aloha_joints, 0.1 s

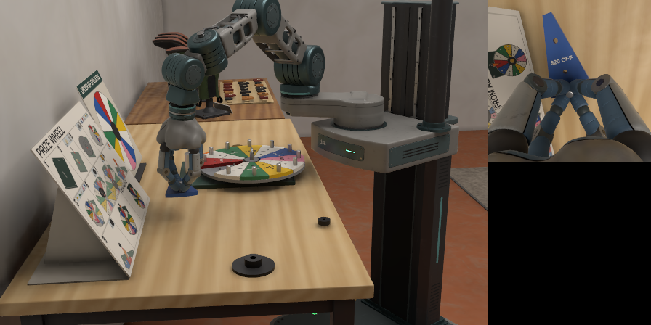R joints 47 -70 48 69 16 63 -89, 636 22 92, 3 -12 -99, -15 98 -12, 7, tips 0 -13 156, 13 0 157, 0 13 157, -12 0 157. Torso joints 587. Base. Camera 1230 1215 552, -52 -80 -30, -83 55 -3
[0.821, -1.229, 0.835, 1.209, 0.272, 1.105, -1.559, 0.04, 0.000, -0.013, 0.156, 0.013, 0.000, 0.157, 0.000, 0.013, 0.157, -0.012, 0.000, 0.157, 0.587, 0.000, 0.000, 0.000]

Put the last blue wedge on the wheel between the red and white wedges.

[0.970, -1.293, 0.784, 1.292, 0.252, 1.109, -1.320, 0.00, 0.000, -0.001, 0.149, -0.008, 0.000, 0.145, 0.000, -0.006, 0.145, 0.009, 0.000, 0.145, 0.585, 0.000, 0.000, 0.000]
